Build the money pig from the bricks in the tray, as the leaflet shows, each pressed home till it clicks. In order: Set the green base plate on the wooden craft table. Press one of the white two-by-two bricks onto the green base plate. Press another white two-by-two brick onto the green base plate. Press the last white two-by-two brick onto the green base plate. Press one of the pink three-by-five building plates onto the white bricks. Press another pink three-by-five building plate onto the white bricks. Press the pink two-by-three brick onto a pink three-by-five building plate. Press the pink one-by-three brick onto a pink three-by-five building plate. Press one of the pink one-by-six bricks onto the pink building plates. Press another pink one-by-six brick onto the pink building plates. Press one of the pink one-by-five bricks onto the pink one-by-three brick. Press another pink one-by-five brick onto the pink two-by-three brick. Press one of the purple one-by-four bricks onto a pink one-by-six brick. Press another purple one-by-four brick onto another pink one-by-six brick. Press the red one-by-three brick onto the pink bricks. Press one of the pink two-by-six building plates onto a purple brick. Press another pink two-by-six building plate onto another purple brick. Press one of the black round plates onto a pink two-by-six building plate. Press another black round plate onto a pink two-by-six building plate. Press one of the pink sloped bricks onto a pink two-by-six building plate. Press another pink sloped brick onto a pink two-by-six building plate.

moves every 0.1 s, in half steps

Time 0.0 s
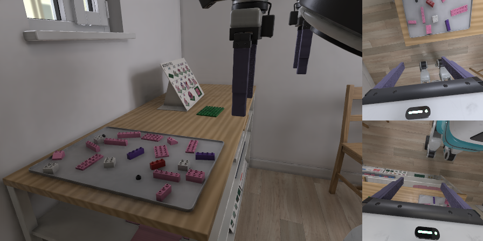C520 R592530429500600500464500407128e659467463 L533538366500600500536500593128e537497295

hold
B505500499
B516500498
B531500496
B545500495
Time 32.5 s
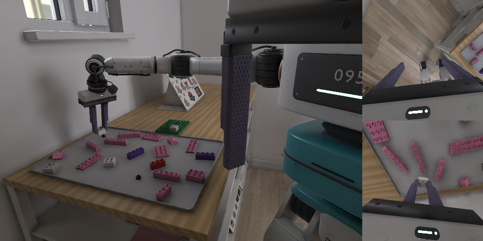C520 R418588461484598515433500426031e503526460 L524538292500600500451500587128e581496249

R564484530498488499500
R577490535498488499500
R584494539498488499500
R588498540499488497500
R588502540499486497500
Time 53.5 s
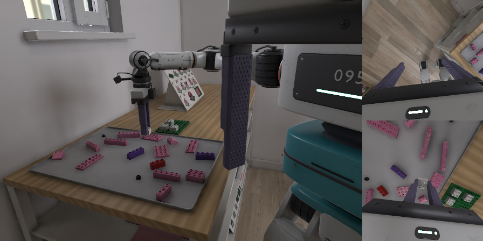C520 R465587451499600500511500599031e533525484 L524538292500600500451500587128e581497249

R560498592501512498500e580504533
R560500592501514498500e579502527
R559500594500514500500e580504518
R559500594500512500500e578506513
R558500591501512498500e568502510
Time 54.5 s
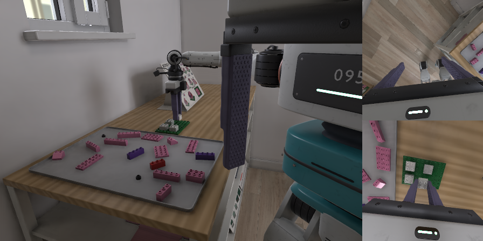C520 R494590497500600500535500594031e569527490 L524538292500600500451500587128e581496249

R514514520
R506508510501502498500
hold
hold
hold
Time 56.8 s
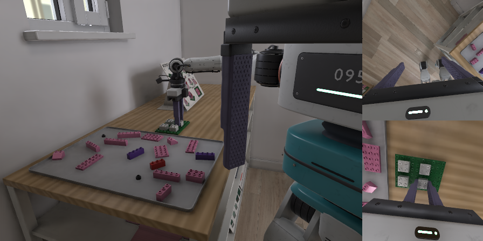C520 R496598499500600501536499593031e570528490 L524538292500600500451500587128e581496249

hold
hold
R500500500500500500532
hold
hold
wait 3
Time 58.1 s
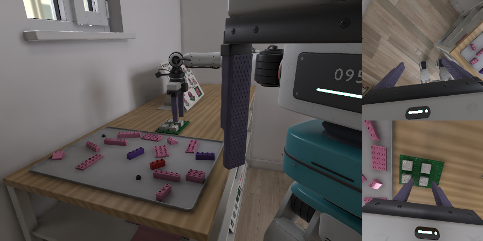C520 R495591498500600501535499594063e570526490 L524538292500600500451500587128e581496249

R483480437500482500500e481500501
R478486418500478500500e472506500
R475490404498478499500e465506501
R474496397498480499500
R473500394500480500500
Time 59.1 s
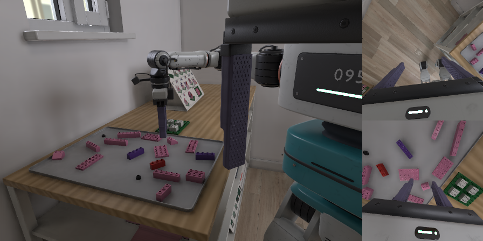C520 R482587447500600501497499600063e543525487 L524538292500600500451500587128e581496249

R483512434497482501500
R487516451498482499500
R492516470500486500500
R496514484499492502500
hold
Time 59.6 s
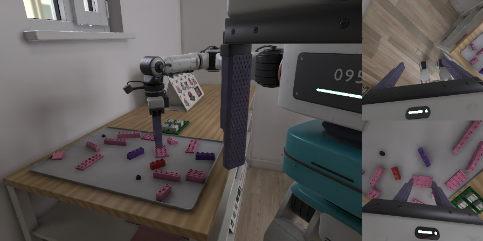C520 R478591433500600500481500598063e533525484 L524538292500600500452500587128e581496249

hold
hold
R500500500500500500527
hold
hold
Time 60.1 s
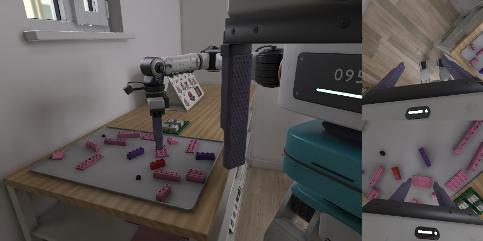C520 R478591433500600500480500598086e534525484 L524538292500600500451500587128e581496249

hold
hold
R500512500
R500526500
R500532500
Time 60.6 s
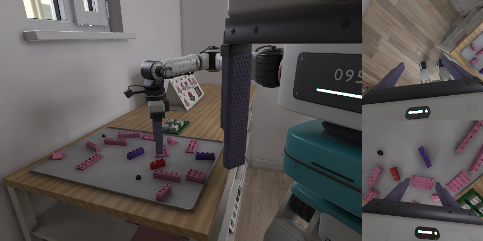C520 R478594433500600500480500598090e533525484 L524538292500600500451500587128e581496249

R500530500
R500522500
R500514500
hold
R500502500
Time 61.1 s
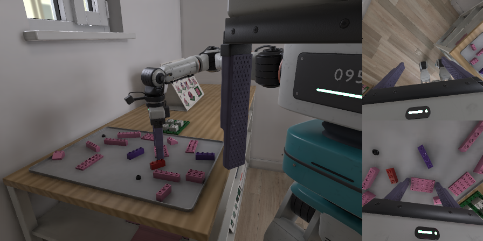C520 R478600433500600500480500598090e533525484 L524538292500600500451500587128e581496249

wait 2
R500500500500500500460
R500500500500500500460
R500500500500502500460
hold
R500500500500500500490
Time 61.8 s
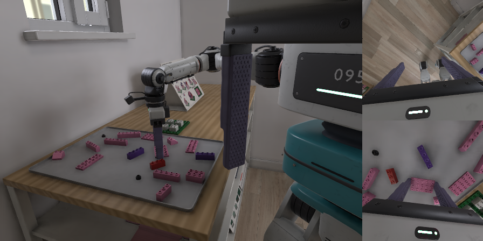C520 R478600433500600500481500598079e533525484 L524538292500600500451500587128e581496249

R500500500500498500490
R500500500500500500490
hold
hold
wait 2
R500470500
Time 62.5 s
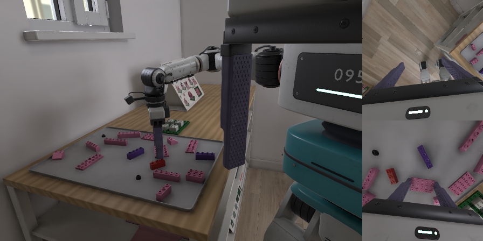C520 R478600433500600500481500598079e533525484 L524538292500600500451500587128e581496249

R501446503500498500500
R503450515500488500500e512504507
R503468534501476498500e521506512
R505478556501466498500e535504516
R507484576500458500500e549502519
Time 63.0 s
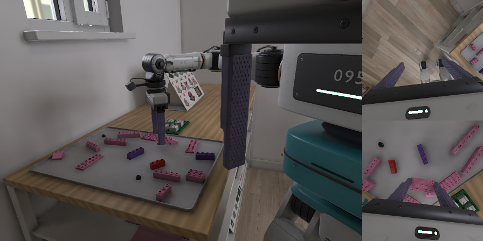C520 R479589440500600500465500594079e538525486 L524538292500600500451500587128e581496249

R510490591500456500500e558502520
R511494601500456500500e559502514
R511498604500454500500e556504512
R511502604502454501500e546504508
R509506596503454499500e538502506
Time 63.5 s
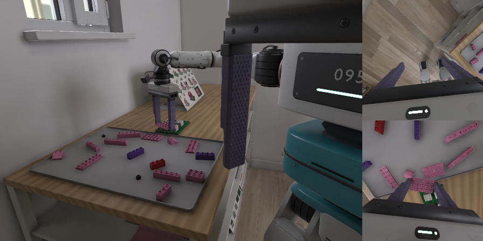C520 R482587465500600499432500573079e554526490 L524538292500600500452500587128e581496249

R508508586503454499500e526502503
R507512569502458501500
R505516551502462501500
R503516534502470501500
R502514520502480501500
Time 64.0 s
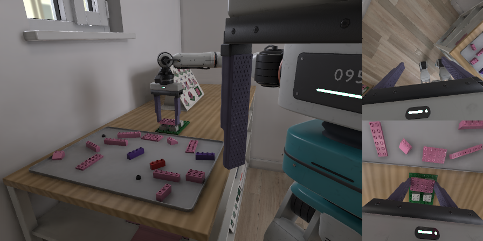C520 R484590484499600500409500542079e559526490 L524538292500600500451500587128e581496249

R501508510
R501504503500498500500
hold
hold
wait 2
R498498499
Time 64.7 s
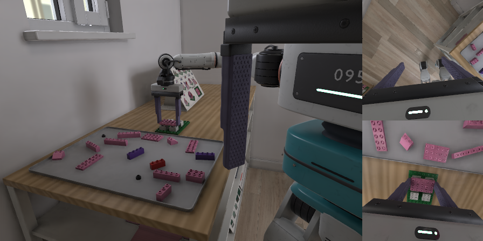C520 R484592486499600500407499536079e560526490 L524538292500600500451500587128e581496249

hold
R498500499
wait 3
R502500501
hold
R502502501
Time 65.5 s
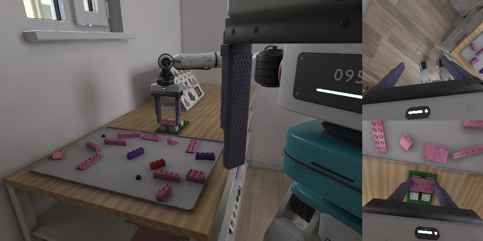C520 R484592486499600500407499536079e560526490 L524538292500600500451500587128e581496249

R500504500
R500504500
R500506500
R500520500
R500530500
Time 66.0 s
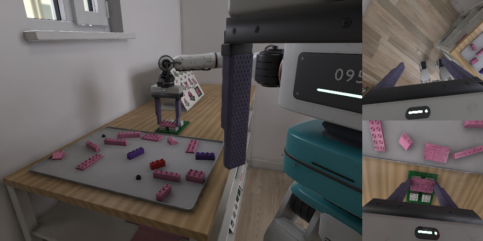C520 R484594486499600500407499536079e560526490 L524538292500600500452500587128e581496249

R500528500
R500522500
R502512501
R502504501
R502502501
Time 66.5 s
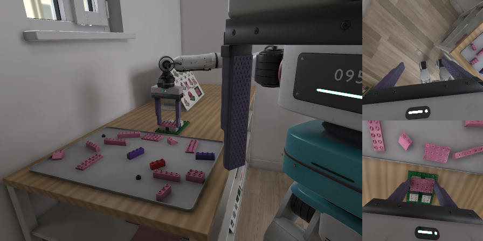C520 R484594486498600500407498536079e560526490 L524538292500600500451500587128e581496249

hold
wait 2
R500502500499500497514
R500502500499500497507
hold
hold
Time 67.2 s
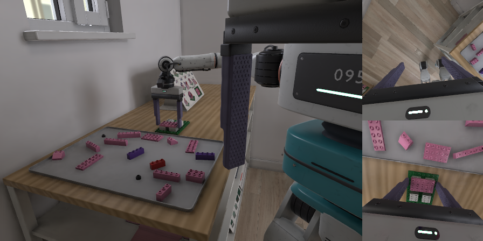C520 R484595486499600500407499536093e560526490 L524538292500600500451500587128e581496249

hold
hold
R500490500e500504500
R500474500e500504500
R488470484e487500499
